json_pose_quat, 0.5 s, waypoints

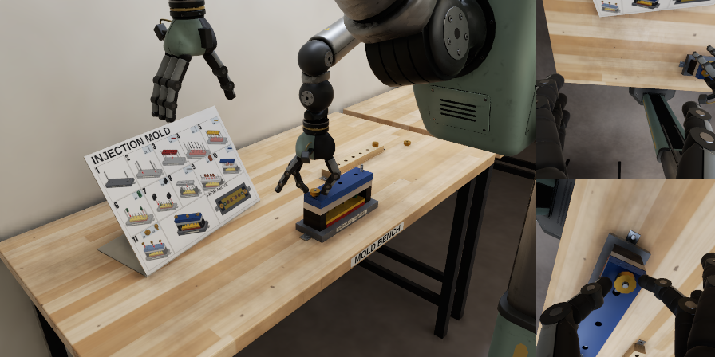R 405 62 132, 0 1 -100, 86 52 0, 29, tips 0 -25 145, 23 86 141, 0 22 146, -23 84 142. L 439 350 413, 0 0 -100, 0 -100 0, 126, tips 0 76 145, 23 -74 147, 0 -74 147, -23 -74 147. Base. Camera -246 810 655, 66 -60 -45, -69 -73 -4
{"right": {"position": [0.405, 0.062, 0.132], "rotation": [0.003, -0.492, -0.870, -0.004], "gripper": 0.029, "thumb": [0.000, -0.025, 0.145], "index": [0.023, 0.086, 0.141], "middle": [0.000, 0.022, 0.146], "ring": [-0.023, 0.084, 0.142]}, "left": {"position": [0.439, 0.350, 0.413], "rotation": [0.001, 1.000, 0.000, -0.001], "gripper": 0.126, "thumb": [0.000, 0.076, 0.145], "index": [0.023, -0.074, 0.147], "middle": [0.000, -0.074, 0.147], "ring": [-0.023, -0.074, 0.147]}, "base": [0.000, 0.000, 0.000]}

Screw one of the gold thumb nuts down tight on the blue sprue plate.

{"right": {"position": [0.404, 0.060, 0.130], "rotation": [-0.001, -0.206, -0.979, 0.001], "index": [0.023, 0.101, 0.130], "ring": [-0.023, 0.102, 0.129]}, "left": {"position": [0.438, 0.350, 0.413], "rotation": [0.000, 1.000, 0.000, -0.001]}}
